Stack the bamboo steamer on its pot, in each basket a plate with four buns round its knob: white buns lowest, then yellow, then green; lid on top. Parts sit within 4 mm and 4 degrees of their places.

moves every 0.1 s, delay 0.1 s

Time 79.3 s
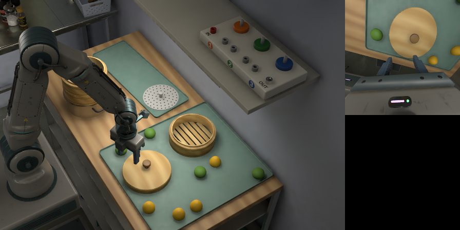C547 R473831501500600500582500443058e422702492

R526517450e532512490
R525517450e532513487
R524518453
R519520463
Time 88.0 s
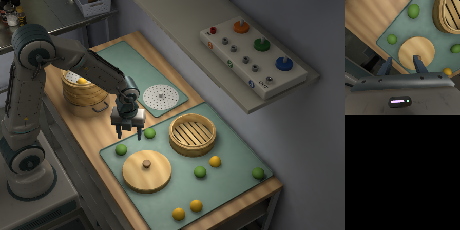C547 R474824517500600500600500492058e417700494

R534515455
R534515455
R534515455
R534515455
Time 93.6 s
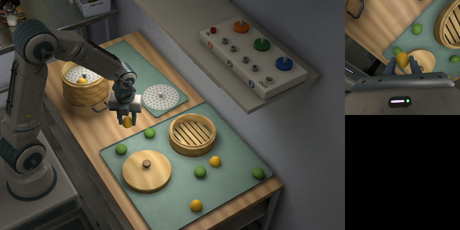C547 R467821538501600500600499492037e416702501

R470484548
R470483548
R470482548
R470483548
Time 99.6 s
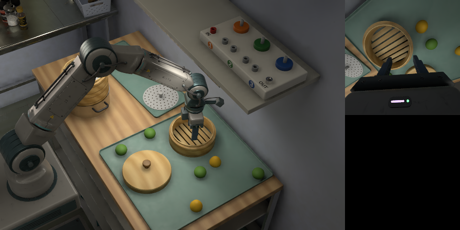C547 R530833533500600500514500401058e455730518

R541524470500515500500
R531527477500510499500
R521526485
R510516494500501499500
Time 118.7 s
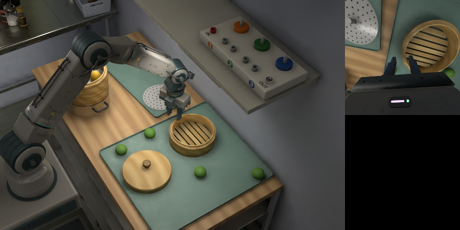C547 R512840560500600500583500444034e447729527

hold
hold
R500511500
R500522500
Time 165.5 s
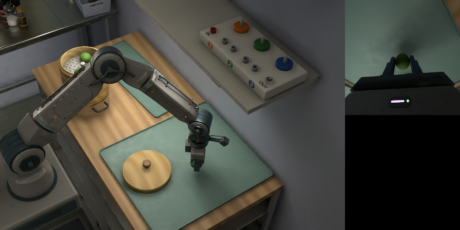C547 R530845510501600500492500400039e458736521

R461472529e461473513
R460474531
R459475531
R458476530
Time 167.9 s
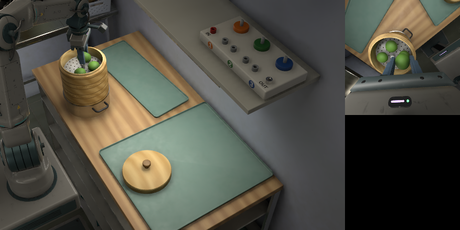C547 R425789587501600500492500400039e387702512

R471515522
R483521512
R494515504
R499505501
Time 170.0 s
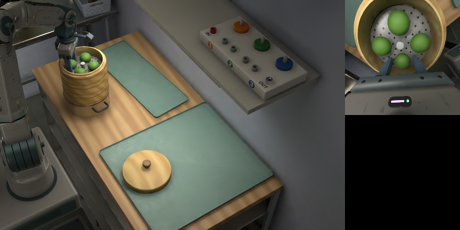C547 R412809597500600500492500400055e380709526

R509460488
R518464477500499500500
R527476467500497500500
R533488460500495500497
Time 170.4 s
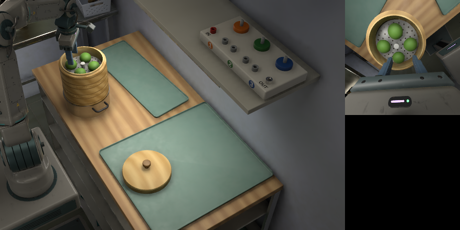C547 R417794591500600501493501400055e384704517

R536499457499494500500
R536505457499493500500
R535509457500493500500
R535511457500493500500
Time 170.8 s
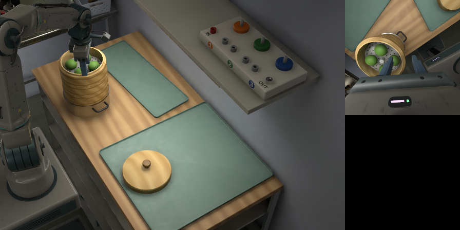C547 R432794573500600500502500400052e391699504

R535513457500493500500
R535515458500492499500
R534517458500492499500
R534517458499493499500e505501501
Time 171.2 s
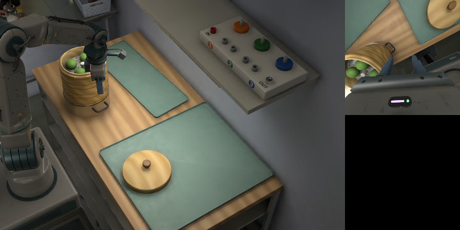C547 R447800555500600501513501401052e397698497

R534518459499493500500
R534519460500492500500
R535521459500492499500
R534521459500493499500
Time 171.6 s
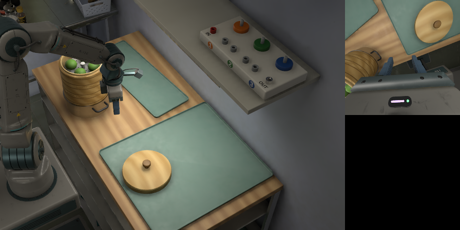C547 R461807538499600501524501403052e399698499

R533523460500493499500
R533525461500492500500
R532527462499492500500
R530530463499492499500
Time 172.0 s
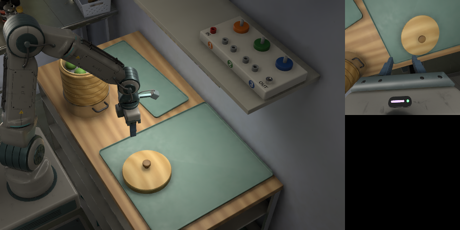C547 R475817522499600501534501406052e408701507

R528535466500493499500
R524538470500495499500
R517537480500497499500
R509532489e528517510
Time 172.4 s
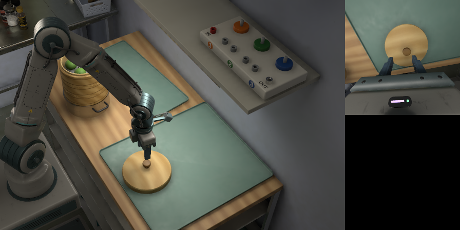C547 R486832509500600500542500409052e424708514

R503519495
hold
R500499500500500500500
hold
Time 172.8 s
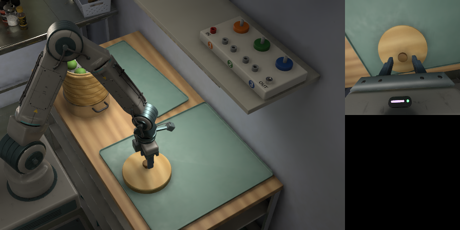C547 R487839507500600500543500410052e432713516

hold
R499508500
R499516499
R499519499
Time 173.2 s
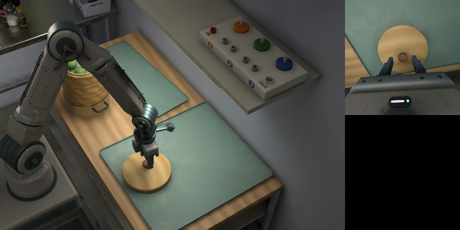C547 R487841507500600500543500410052e432713517

R500515500500500500481
R500509500
R501504500
R500501500
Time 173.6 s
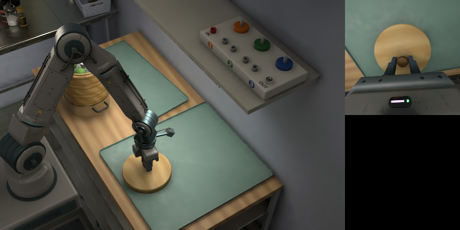C547 R487846507500600500543500410033e437716518

hold
R500500500500500500467
R500500500
hold
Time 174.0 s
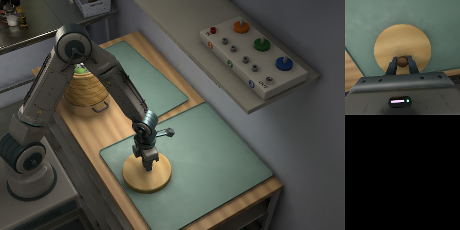C547 R487847507500600500543500410028e437716518

hold
R499490500
R498479502
R493465508
R488457515
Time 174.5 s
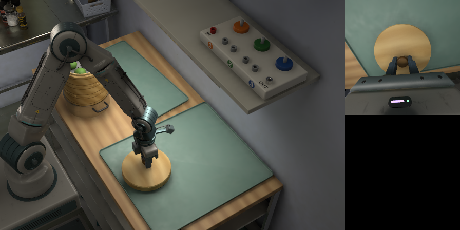C547 R486841507500600500543500410028e434714517

R482455522
R478458526
R475461529e459482483
R473463531e463485479
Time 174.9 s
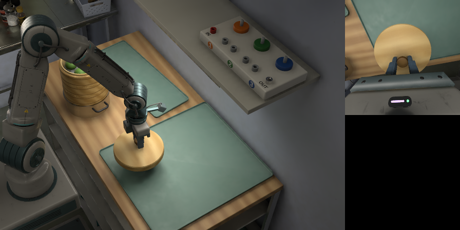C547 R479823517500600500543500410028e416705511

R472466532
R472467533
R471468534
R471468535
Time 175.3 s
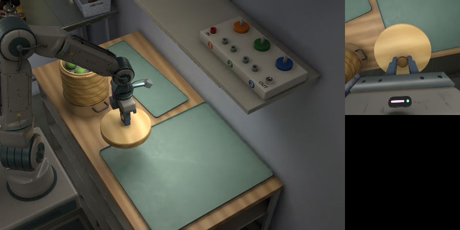C547 R467809530501600500543500410028e403699500

R471469534
R471470534
R470470535
R470469535
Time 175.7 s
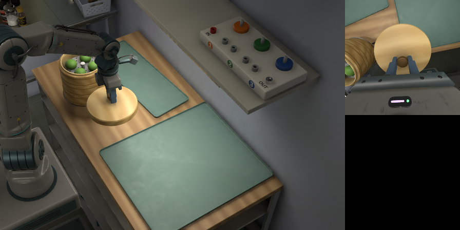C547 R455796544501600500543500410028e399697489

R470470535
R471474534
R477485528
R484495520500500501500
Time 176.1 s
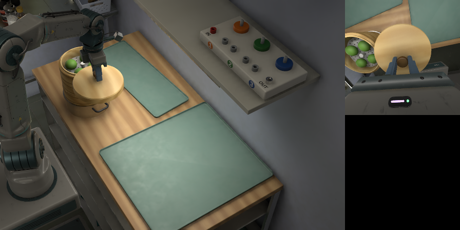C547 R442784558501600500543500410028e398697487

R491500510
hold
hold
hold
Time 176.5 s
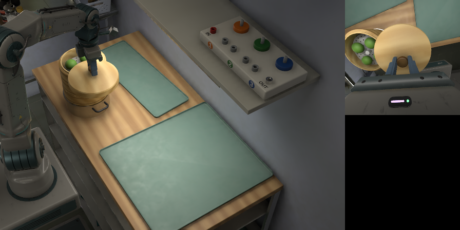C547 R439784562500600500543500410028e397697490

hold
hold
R494499515
R486499532
R479500546
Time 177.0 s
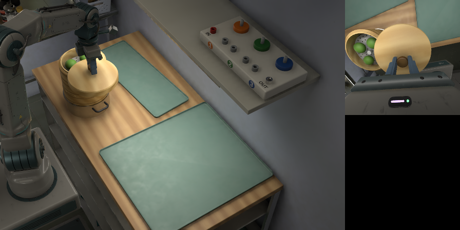C547 R438784566500600500543500410028e397697492

R477501551e486509542
R477501552e484512544
R478503551e486514542
R483508539e491513532
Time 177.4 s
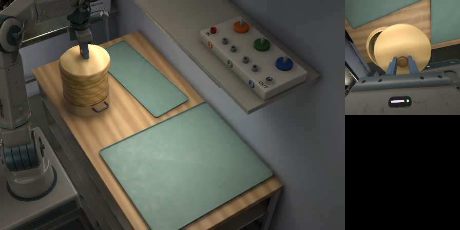C547 R428784587500600500543499410028e391701509

R489512524e494510522
R495512510
R499509503
R501508500
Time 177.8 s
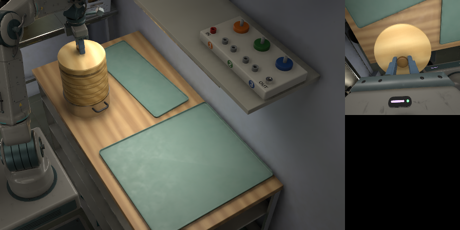C547 R423789596500600500543500410028e388705519

R501508499
R500506499
hold
hold
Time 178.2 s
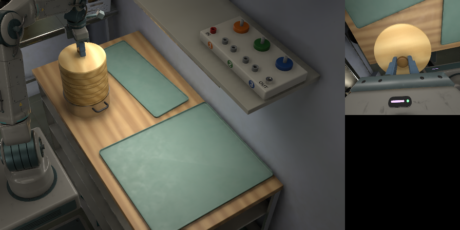C547 R424791596500600500543500410028e388705520

R500499500
R499498500
hold
R498499499
R499500499
R500501500
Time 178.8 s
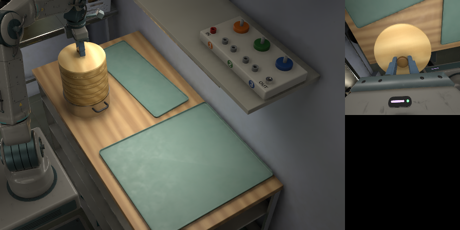C547 R423791596500600500543500410028e388705520

R500501500
hold
hold
R500500500500500500517
hold
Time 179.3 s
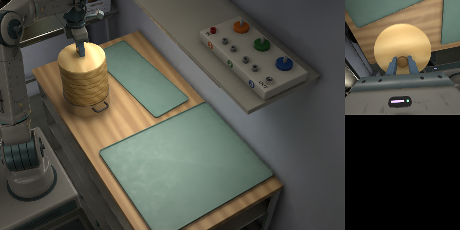C547 R423791596500600500543500410028e388705520

hold
hold
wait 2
R499487498
R497474495
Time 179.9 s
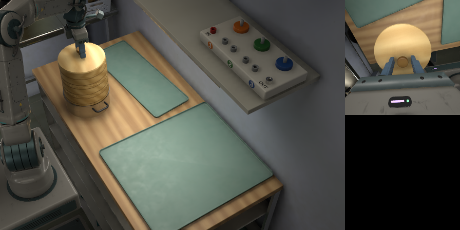C547 R423792596500600500543500410045e388705520

R489468484
R481471473
R475477465
R473482462
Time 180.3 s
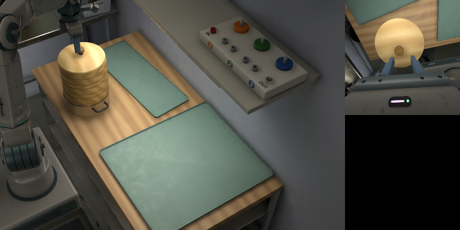C547 R419780590500600500543500410045e389701509

R476487468
R482491475
R491496487
hold
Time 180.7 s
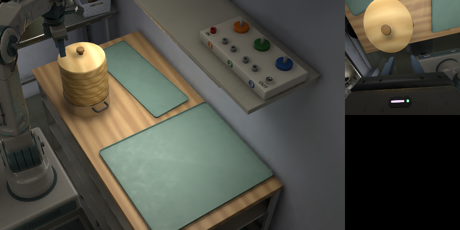C547 R409774577501600501543500410045e393697492

R500500500
hold
hold
hold
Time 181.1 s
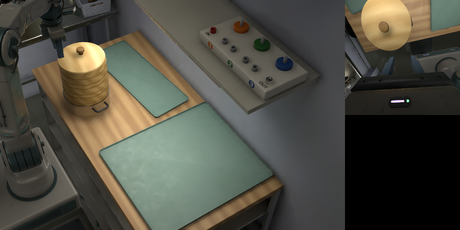C547 R409774575500600500543500410045e394697490

hold
hold
hold
hold
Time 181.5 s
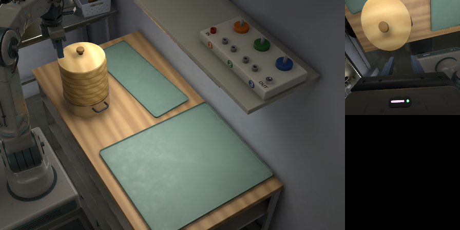C547 R409774575500600500543500410045e394697490

hold
hold
hold
hold
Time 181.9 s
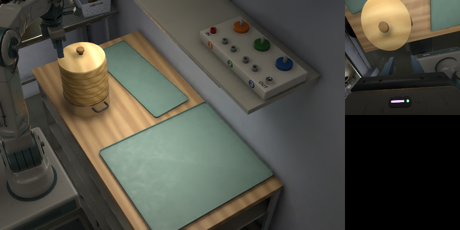C547 R409774575500600500543500410045e394697491

done
